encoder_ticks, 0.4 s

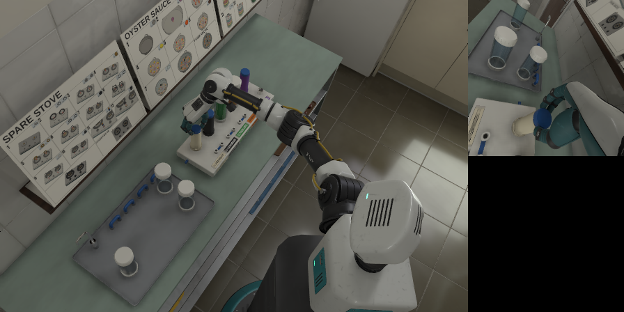R joints 20 62 62 89 -77 -63, 413 -605 166, 0 -1 -100, 81 59 0, 32, tips 16 23 125, 24 70 125, 7 70 125, -10 43 56, -22 42 51. Torso joints 452. Base. Camera 342 289 1485, -5 -51 -86, -100 -3 8
2270,2754,2753,3059,1176,1330,32,16,23,125,24,70,125,7,70,125,-10,43,56,-22,42,51,452,0,0,2048

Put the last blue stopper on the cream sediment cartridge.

2270,2754,2753,3058,1176,1330,62,15,4,125,24,88,125,7,88,125,-10,39,59,-21,39,54,452,0,0,2048
